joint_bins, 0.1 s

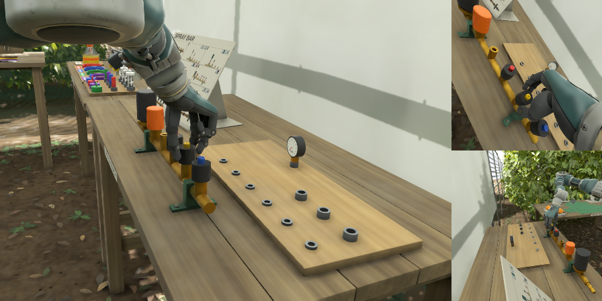R joints 123 64 -130 134 -116 48 -127, 444 -141 104, -1 0 -100, 90 44 -1, 41, tips 15 19 124, 24 74 126, 6 75 125, -10 40 66, -21 39 60. Torso joints 661. Base. Camera 143 -802 369, 48 81 -34, 87 -49 4

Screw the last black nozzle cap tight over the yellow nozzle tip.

128 128 128 128 128 129 130 81 128 128 128 128 128 128 128 128 128 128 128 128 128 128 128 128 128 128 128
